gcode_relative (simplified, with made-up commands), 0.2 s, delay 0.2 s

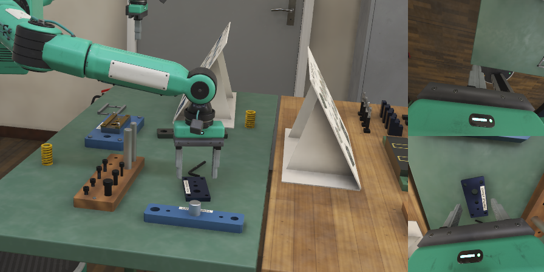R 569 -719 46, 1 0 -100, -100 4 -1, 71. L 481 262 182, 0 0 -100, -30 -96 0, 0. Base. Camera 363 -1947 582, 16 93 -34, 99 -16 5

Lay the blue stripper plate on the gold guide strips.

T1 G91 G1 X-0.9 Y0.3 Z-11.3
